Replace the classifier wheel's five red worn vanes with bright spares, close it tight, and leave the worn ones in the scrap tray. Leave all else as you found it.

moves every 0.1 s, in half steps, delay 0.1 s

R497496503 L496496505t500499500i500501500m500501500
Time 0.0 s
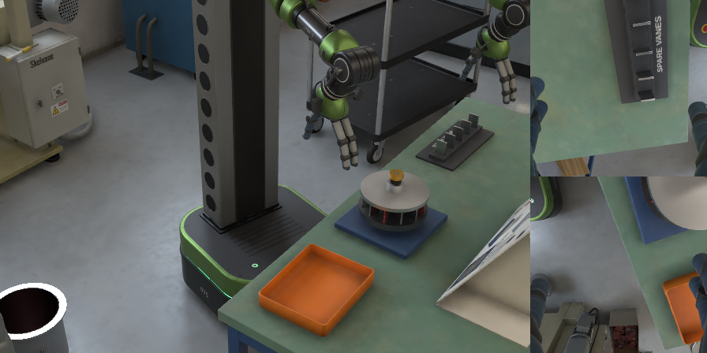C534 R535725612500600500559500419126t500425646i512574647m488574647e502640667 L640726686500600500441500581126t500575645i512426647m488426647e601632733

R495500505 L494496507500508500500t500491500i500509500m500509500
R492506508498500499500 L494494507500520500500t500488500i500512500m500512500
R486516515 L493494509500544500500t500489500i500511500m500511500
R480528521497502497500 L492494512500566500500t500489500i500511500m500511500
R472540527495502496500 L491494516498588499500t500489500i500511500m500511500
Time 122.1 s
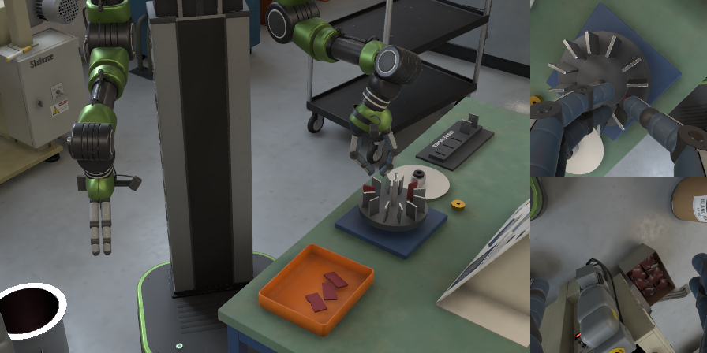C534 R415754571501596473511473404126t500425646i512574647m488574647e414678654 L561734604515598485401515499009t500513645i512488647m488488647e517678681

L493508517519384522500
L491512516515384513500
L491518516511388505500
L491522516508400500500
L494528513502424499500
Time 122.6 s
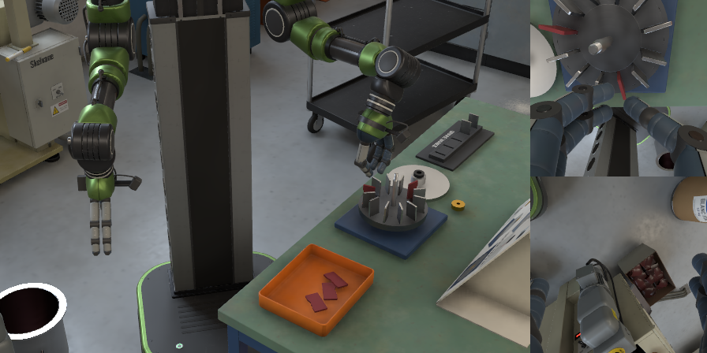C534 R415754571501596473511473404126t500425646i512574647m488574647e414678654 L560737608504600508440509421009t500513645i512488647m488488647e514678684

L498530508501450496500
L498522506499474498500
hold
hold
hold
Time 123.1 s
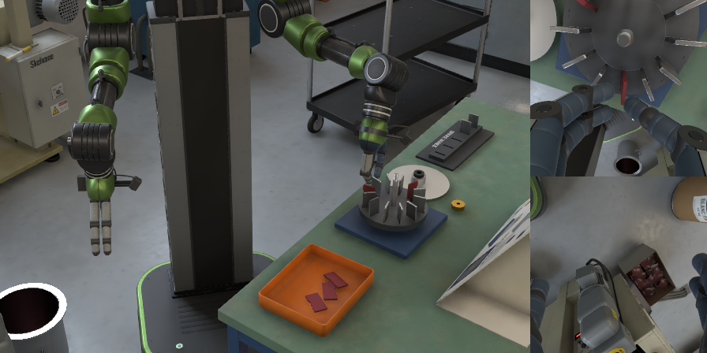C534 R415754571501596473511473404126t500425646i512574647m488574647e414678654 L559741608503600509459509409009t500513645i512488647m488488647e512677687

L498516501
L498532499
L498544499
L500540500t500497500i500504500m500505499
L500528500t500496500i500505500m500506499
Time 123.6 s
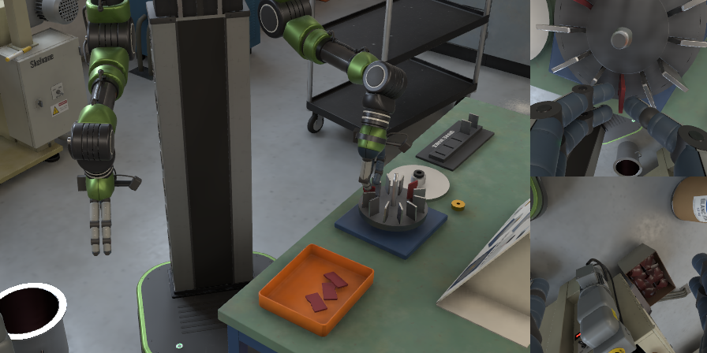C534 R415754571501596473511473404126t500425646i512574647m488574647e414678654 L559747608503600509459509409009t500513645i512488647m488488647e512677687

Li500505500
Lt500496500i500505500m500505500
L499498502t500498499i500502499m500502499
L499486502t500493496i500506497m500506497
L499470502t500487493i500510495m500510495
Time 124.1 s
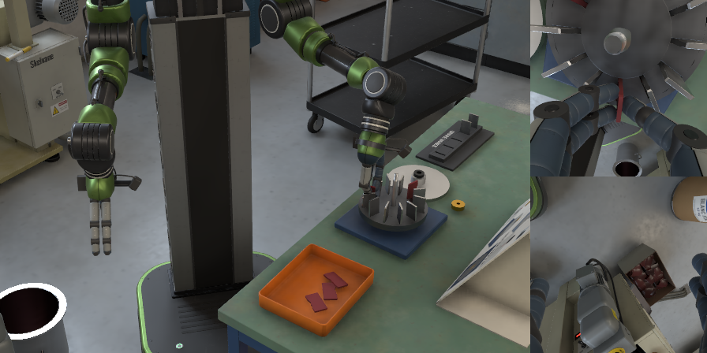C534 R415754571501596473511473404126t500425646i512574647m488574647e414678654 L559749608503600509459509409001t500510645i512492647m488492646e512677687

L499446502t500485493i500511495m500511495
L499428502m500511495
L497428497498500499500t500487494
L491440487494502498500i500511495
L480462459484504500500
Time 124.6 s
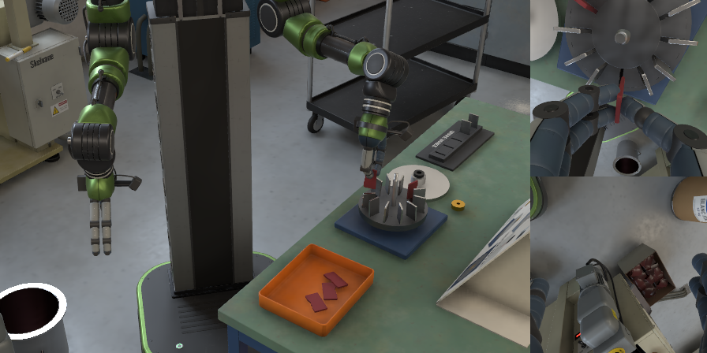C534 R415754571501596473511473404126t500425646i512574647m488574647e414678654 L559737607504600508459509409000t500509644i512493646m488493646e512677688

L468482429473506501500
L457500401461508499500
L447512384454510500500
L443520376450510501500
L442522372448510500500
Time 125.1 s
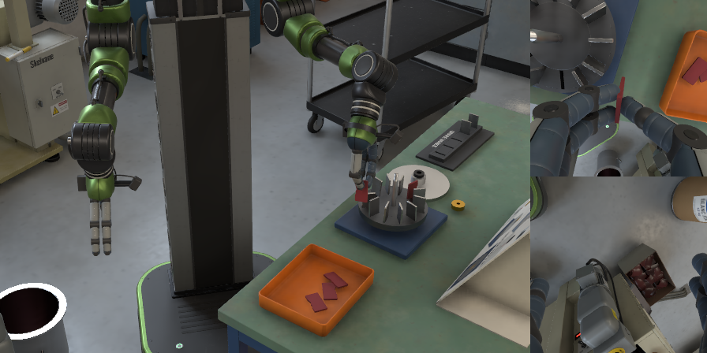C534 R415754571501596473511473404126t500425646i512574647m488574647e414678654 L551735589504599484454488412000t500509644i512493646m488493646e514677688

L443524370447508498500
L443524370447508498500
L442528372447508498500
L444530374447508496500
L449536384452506495500
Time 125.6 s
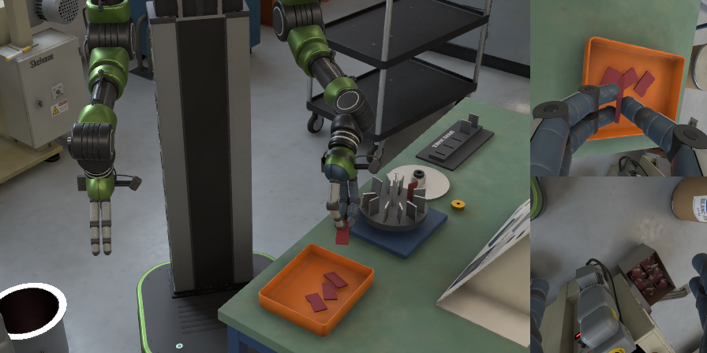C534 R415754571501596473511473404126t500425646i512574647m488574647e414678654 L537741557503584445447455428000t500508644i512493646m488493646e520678679

L457540401457506496500
L473546432471502498500
L485552463484502498500
L496560486492500498500
L499564498
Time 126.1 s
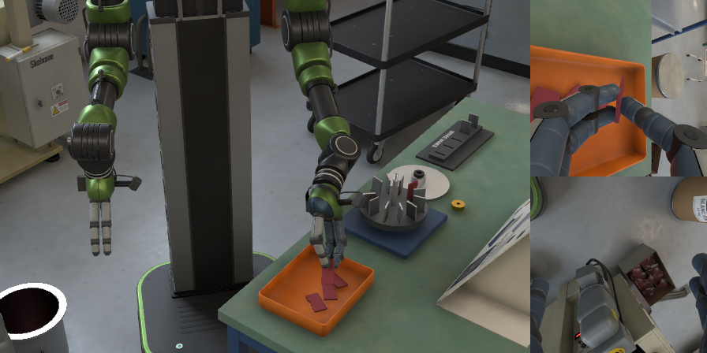C534 R415754571501596473511473404126t500425646i512574647m488574647e414678654 L531750542503572430445443439000t500508644i512493646m488493646e523678667

L500558500
L502546501
L501530502
hold
hold
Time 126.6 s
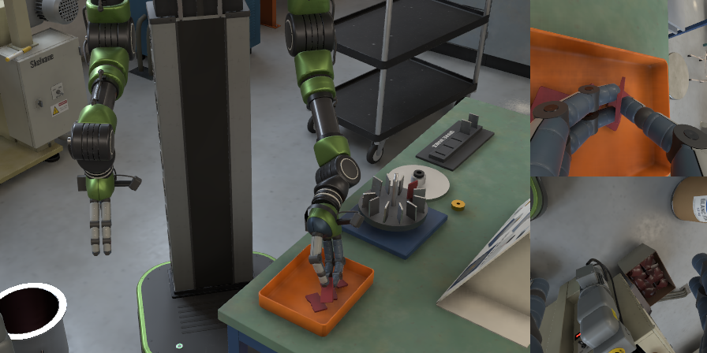C534 R415754571501596473511473404126t500425646i512574647m488574647e414678654 L531761542503571429444442440000t500508644i512493646m488493646e525677657

Lt500488495m500512495
hold
Lt500491496i500508496m500509496
Lt500497499i500503499m500503499
Lt500501500i500499500m500499500
Lt500502500i500498500m500498500
L499496502t500503500i500497500m500497500
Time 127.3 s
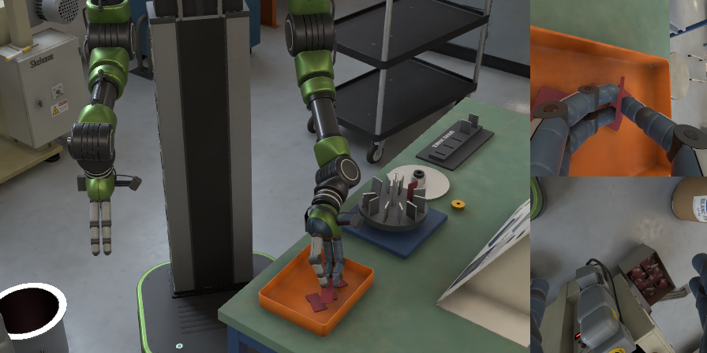C534 R415754571501596473511473404126t500425646i512574647m488574647e414678654 L531761542503571429444443440001t500510645i512492646m488492647e525677657

L498484508t500503500i500497500m500496500
L498468514m500497500
L499454518t500500499
L504446522
L517436528504500501500i500499500m500499500
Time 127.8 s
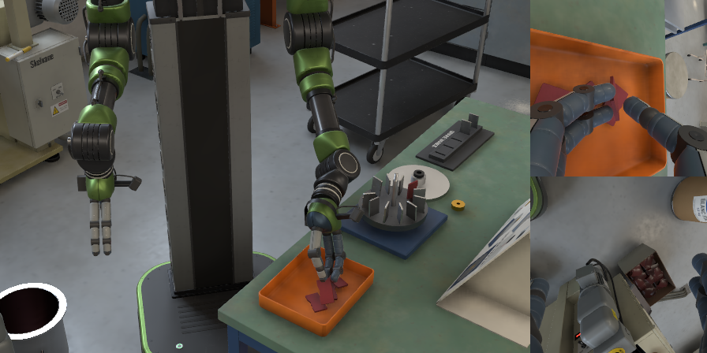C534 R415754571501596473511473404126t500425646i512574647m488574647e414678654 L531757543503571430444443440008t500513645i512488647m488488647e524678662

L538430535510500501500t500502501i500498500m500498500
L567434552518502501500
L591446567527502499500t500503501i500498500
L606462581534502499500t500502501
L613478587535500499500
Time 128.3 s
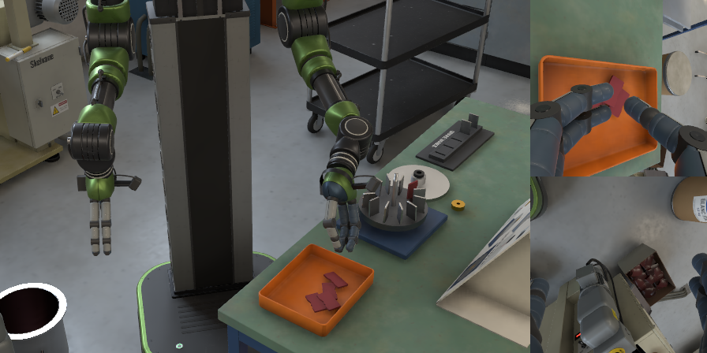C534 R415754571501596473511473404126t500425646i512574647m488574647e414678654 L540743552502577436444448436011t500514645i512486647m488486647e522678675

L614490590535500499500
L614496590535502499500
L615500588535502499500
L612502589535502501500
L612504591535502501500
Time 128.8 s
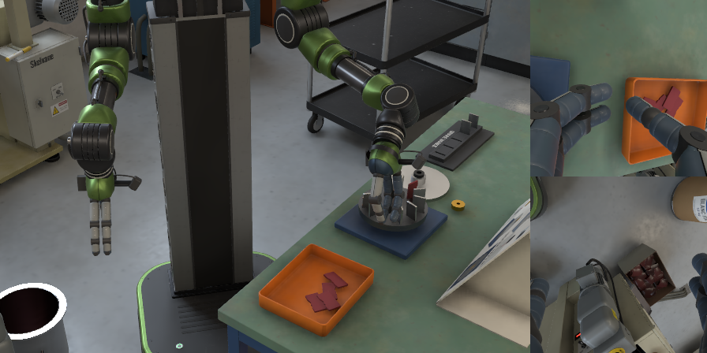C534 R415754571501596473511473404126t500425646i512574647m488574647e414678654 L565741571502590457443466425013t500515645i512486647m488486647e522678674

L606506596533502501500
L603504599532504498500
L598504604529504500500
L593504607527504499500
L590504610525502501500
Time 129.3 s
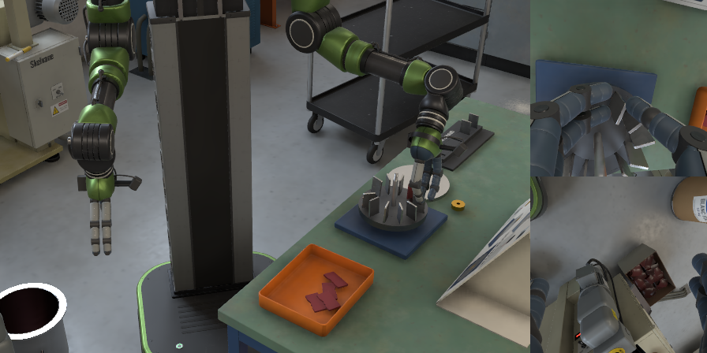C534 R415754571501596473511473404126t500425646i512574647m488574647e414678654 L588742592501598479442484420013t500515645i512486647m488486647e529678669

L584506615521504500500
L579506618519504499500
L573506620517504499500
L570504623517504499500
L562504627515504498500
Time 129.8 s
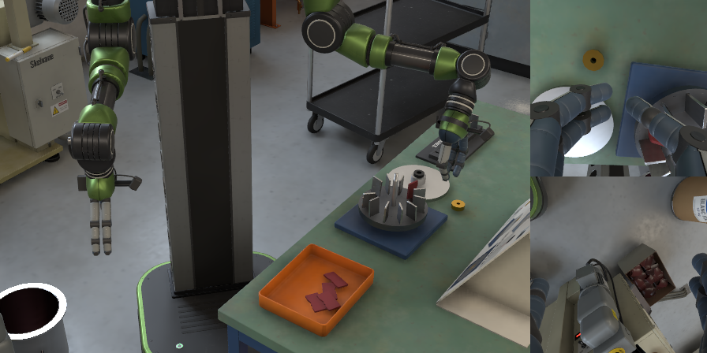C534 R415754571501596473511473404126t500425646i512574647m488574647e414678654 L606743617501600494440496420013t500515645i512486647m488486647e537677668

L559504631511504497500
L552506633509504498500
L548506634507504498500
L544504635
L541504636505504497500
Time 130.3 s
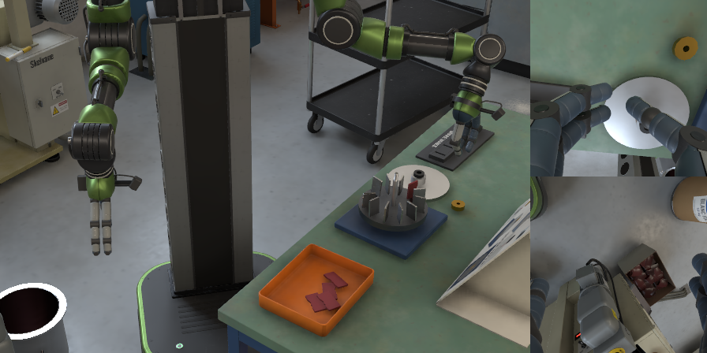C534 R415754571501596473511473404126t500425646i512574647m488574647e414678654 L619745645502600503439504421013t500515645i512486647m488486647e544676671

L541504638504504495500
L539506637504504493500
L537504637505504491500
L537506635
L535508628503502497500
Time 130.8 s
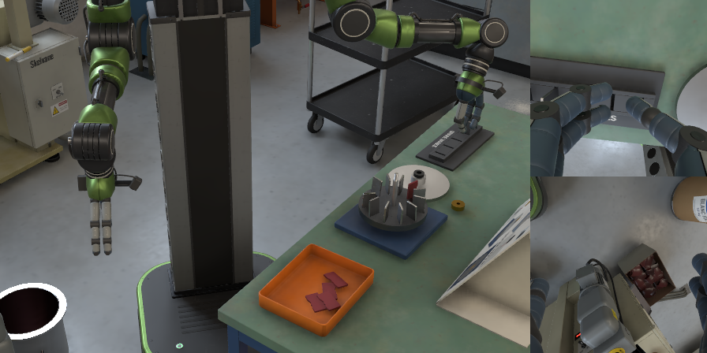C534 R415754571501596473511473404126t500425646i512574647m488574647e414678654 L629746678507600506437509423013t500515645i512486647m488486647e553673679

L532514615503502503500
L524520586
L516522556
L505516526
hold
